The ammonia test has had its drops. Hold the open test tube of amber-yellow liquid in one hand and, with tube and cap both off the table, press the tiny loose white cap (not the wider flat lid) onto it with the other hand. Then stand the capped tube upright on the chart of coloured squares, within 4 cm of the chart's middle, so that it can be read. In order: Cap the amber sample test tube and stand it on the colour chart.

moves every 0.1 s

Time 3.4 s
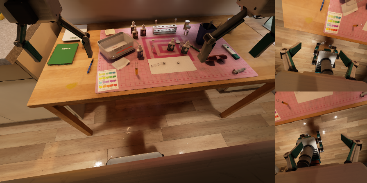C556 R562553315500600500599500513144e640511292 L443560323500600500599500513144e370506282

R500500500500500500460 L500500500500500500460
R500502503501500500460 L502502501501501500460
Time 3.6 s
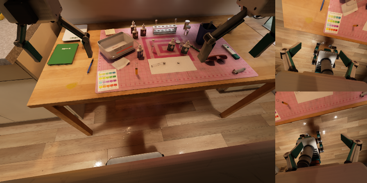C556 R562553315500600500599500513144e640511292 L443560323500600500599500513143e370506282

R500506508502500500460 L506505504503503499460
R501514517504499501500 L512511508506506498460
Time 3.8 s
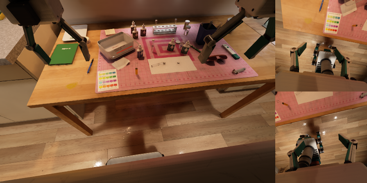C556 R562554316500600501599500513119e640512292 L444561324501600502599499511104e370507282

R502523528506499501460 L519518513510510497460
R503530537508499502460 L525524517513512496460
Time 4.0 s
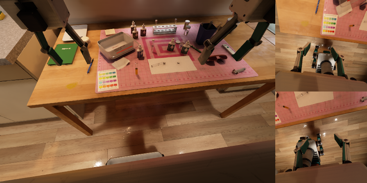C556 R563558321499600505599500513104e640513292 L447564326503600508600497504073e370509283

R503533542510499502460 L529526519515514495462
R503533545511498502460 L530526519516514494500
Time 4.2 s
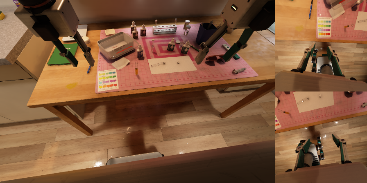C556 R563564329498599510599501514078e641517292 L452569330506599516600494496048e371512285

R503533546511498502460 L531526519516515494500
R504534547511498502467 L531526519516515494500
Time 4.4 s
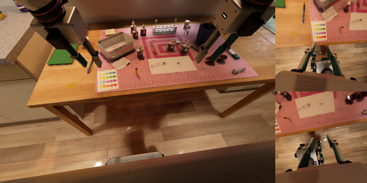C556 R564570337497599516599501516047e642520293 L458574333511596525599492486048e371516287

R504534548511499502500 L531527519516515495500
R504534548512499502500 L531527518516515495500
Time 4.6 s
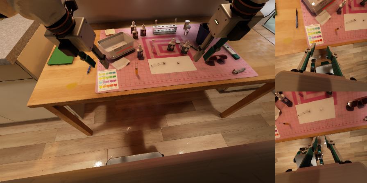C556 R564576345496597522599501516032e642523293 L463578336517593532597491477048e372520289

R504533547512498502500 L531527518516515495500
R504534547512498502500 L531527519516515494500
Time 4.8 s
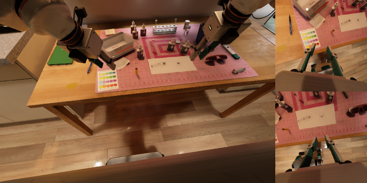C556 R565582353494596528598501518033e642527294 L469583339522589539594491467048e373524291

R503534546512498502500 L531527519516515494500
R502536546511499502500 L530527519516515494500
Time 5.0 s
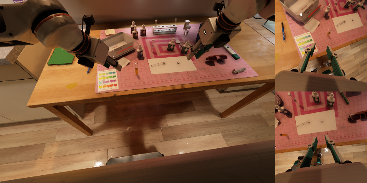C556 R566588361493594534598500519033e642530295 L474588343529585545590491458048e373530292

R501536544511498502500 L529527519517515494500
R500539543511498502500 L529527520517515494500
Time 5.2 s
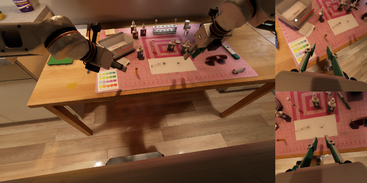C556 R566594369492591540598500520033e642534296 L479592346536579550586493449048e374535293

R499541541512498502500 L528527521517515495500
R498540536511499502500 L526526522516514495500
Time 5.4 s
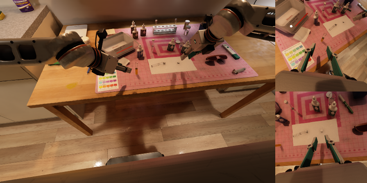C556 R566602376491589545598500521033e641537297 L484597350543573553581496441048e374541293

R497536529510499502500 L523526522514513495500
R497527521 L518521518511510496500
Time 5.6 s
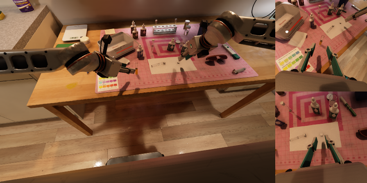C556 R565608381490586550598500521033e640541298 L488601353549567555576498435048e375547294

R497518513 L512516514
R498509507502500501500 L507510509
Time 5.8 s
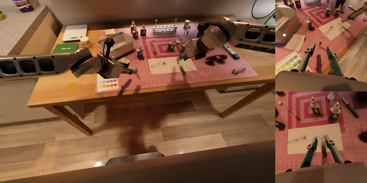C556 R565611383489585551598500522033e639543299 L491604355552565556574500432048e376551294

R499505503 L504506505
hold
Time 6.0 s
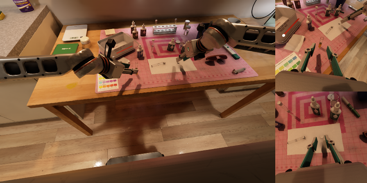C556 R565611383489585552598500521033e639544299 L491605356552564556574500432048e377553294

hold
hold
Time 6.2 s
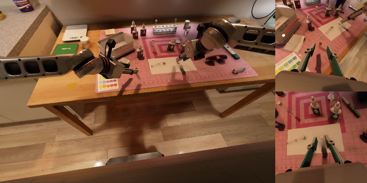C556 R565612383489585552598500521032e639544299 L491605356552564556574500432048e377553294

R500500500500500500492 L500501501500500500494
R500504502 L503505504
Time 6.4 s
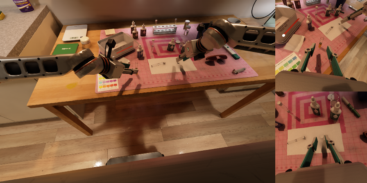C556 R565612383489585552598500521026e639544299 L491605357552564556574500432044e377553294

R500508505 L507510509
R499512508 L511515513
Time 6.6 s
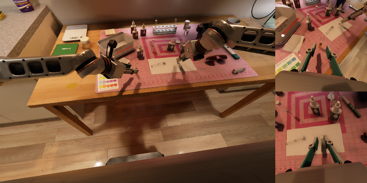C556 R565613384489585552598500521025e639545300 L493607358552564556574500432042e379554295

R498513510 L514519517
R498513510 L514519517
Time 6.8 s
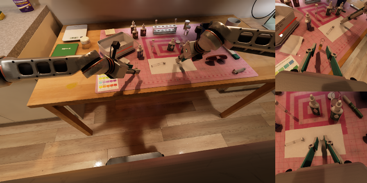C556 R564615386489585552598500521025e638546301 L495610361552564556574500432042e381555296

R499512509 L513517516
R500509506 L509513511
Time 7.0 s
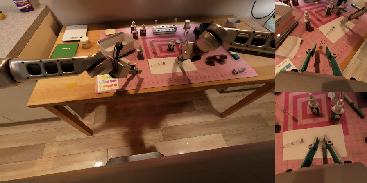C556 R564618388489585552598500521025e636547302 L497613364552565556574500432042e385557298

R499506504 L505508507
L502503503
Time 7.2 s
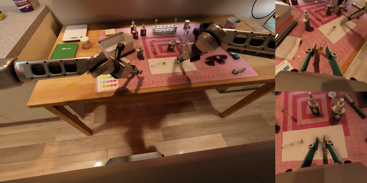C556 R564619388489585552598500521025e636547302 L498615365552564556574500432042e386559298

hold
hold
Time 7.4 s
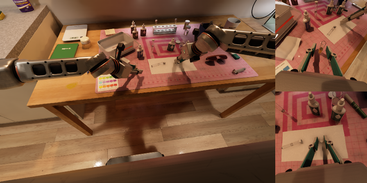C556 R564619388489585552598500521024e636547302 L498615365552564556574500432042e386559299

R500500500500500500476 L500500500500500500460
L500500500500500500460
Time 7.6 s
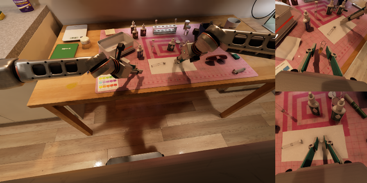C556 R564619388489585552598500521025e636547302 L498615365552564556574500432036e387559299

L500500500500500500460
L500500500500500500474
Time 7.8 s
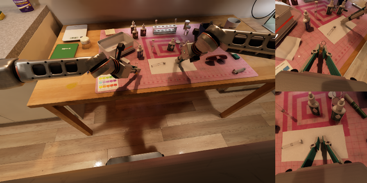C556 R564619388489585552598500521014e636547302 L498615365552564556574500432012e386559299

hold
hold
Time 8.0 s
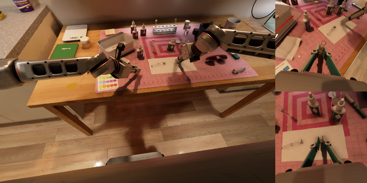C556 R564619388489585552598500521014e636547302 L498615365552564556574500432012e387559299

hold
hold
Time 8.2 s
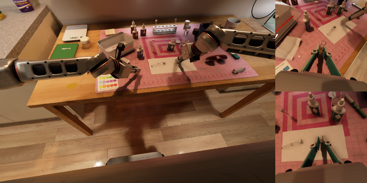C556 R564619388489585552598500521014e636547302 L498615365552564556574500432012e387559299

R500492500 L500498500
R499482500 L500495500
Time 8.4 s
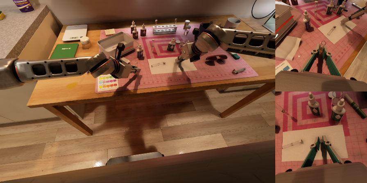C556 R564618388489585552598500521014e636547302 L498614365552564556574500432012e386559298

R493465498500498501500 L500491500
R485454495499496503500 L500487500500501500500
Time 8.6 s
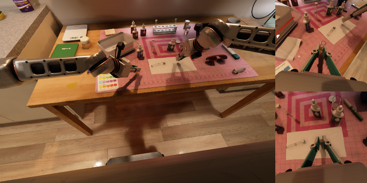C556 R563611388488585552597501522014e636545302 L498613365552564556574500432012e386558299

R473449490498494504500 L502483500500503500500
R463450486497494504500e492477508 L505479501500506500500
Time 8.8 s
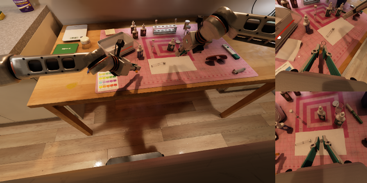C556 R558602386483585550597504526014e636542302 L499610365553564555572500431012e386556299

R454454483497493504500 L509477502500509500500e501484503
R450457481498493504500 L511476504500510500500e503481505
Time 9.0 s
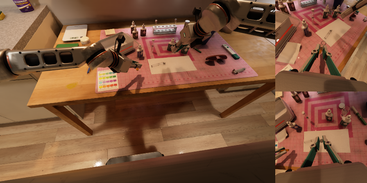C556 R550594384480585548595506529014e634538305 L500606366556564552568500427012e386553300

R448461480498493505500 L513480504500509500500e506478507
R447463480498494505500 L514485505500508500500e509474508
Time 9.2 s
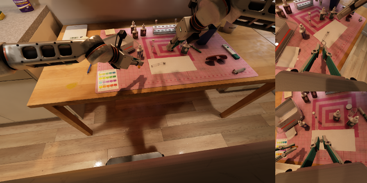C556 R541587380475585547594509533014e631535307 L503602366559564549564500423012e387549300

R445464480498494505500 L513491504500506500500e510480507
R444467479498494505500 L510495503500504500500e509488505
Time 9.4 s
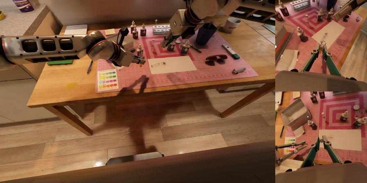C556 R531581376471585545592512536014e627532310 L505601367560564547561500421012e389545302

R442471479498493505500 L507499502
R443478479498493505500 L504501502
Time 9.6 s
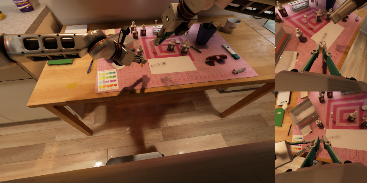C556 R521576373467584542590515540014e622530313 L506600367561564547561500421012e390544303

R449493481498494505500
R460509485498495504500 L502501500
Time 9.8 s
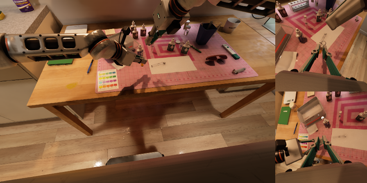C556 R512575369464584540589518543014e617529317 L506601368561564547561500421012e391544303

R476518491499496503500
R489517496
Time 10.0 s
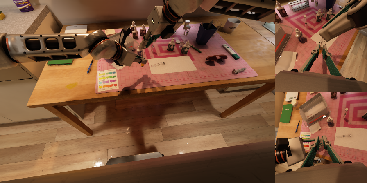C556 R508578368462584539587519545014e614531318 L507601368561564547561500421012e391544303

R497513499
R500509500 L500499500
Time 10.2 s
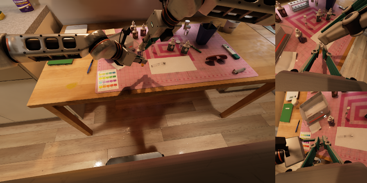C556 R508580368461583539587520545014e614533319 L507601368561564547561500421012e391544303

R500507500
hold
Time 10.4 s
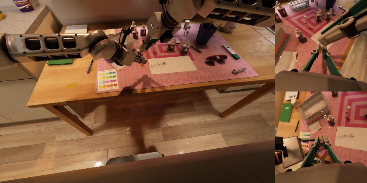C556 R508582368461584539587520545014e614533319 L507601368561564547561500421012e391544303

R500502500
hold
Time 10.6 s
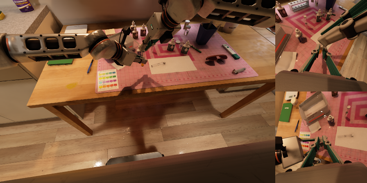C556 R508582368461584539587520545014e614534319 L507601368561564547561500421012e391544303

hold
hold
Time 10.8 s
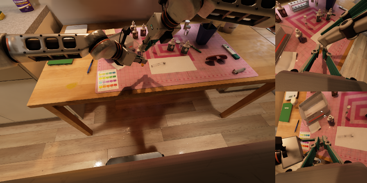C556 R508582368461584539587520545014e614534319 L507601368561564547561500421012e391544303

hold
R499502500
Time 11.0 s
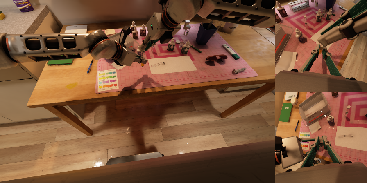C556 R508582368461584539587520545014e614534319 L507601368561564547561500421012e391544303

R498504501
R498505501
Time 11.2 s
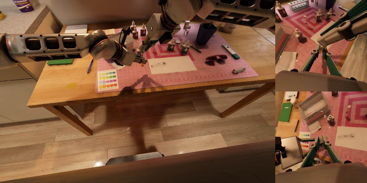C556 R507583368461584539587520545014e614534319 L507601368561564547561500421012e391544303

R499504501
R500503501
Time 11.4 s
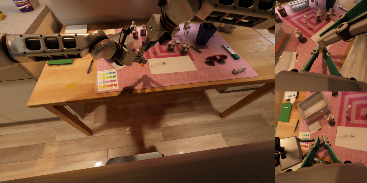C556 R507583368461584539587520545014e614534319 L507601368561564547561500421012e391544303

R501502501
R502502501
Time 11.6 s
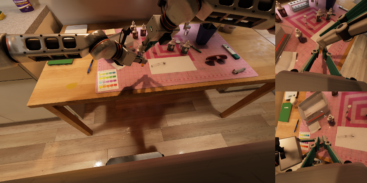C556 R507584368461583539587520545014e614534319 L507601368561564547561500421012e391544303

R502502501
R502501501501500498500
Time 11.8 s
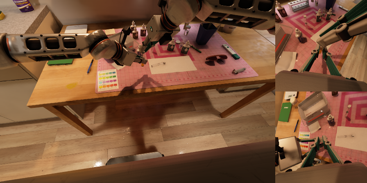C556 R508584368461583539587520545014e614535319 L507601368561565546561500421012e391544303

R501501501503500495500
R499502500504500492500
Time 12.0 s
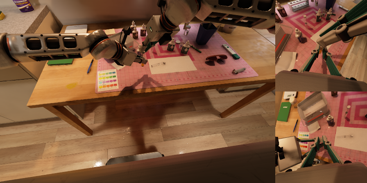C556 R508584368463584540587517546014e613534319 L507601368560565546561500421012e391544303

R498503499505500490500
R498505499504500491500
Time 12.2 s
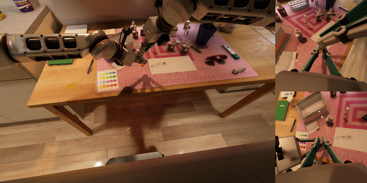C556 R507584368468585543588510546014e611532320 L507601368561565546561500421012e391544303

R498508499503500493500
R499512499502500496500
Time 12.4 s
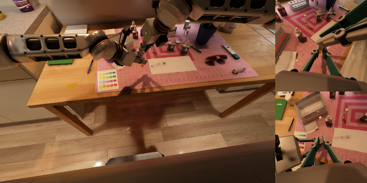C556 R507585368472585545589505546014e608530321 L506601368560565546561500421012e391544303

R499514499501500497500
R499512499500500496500
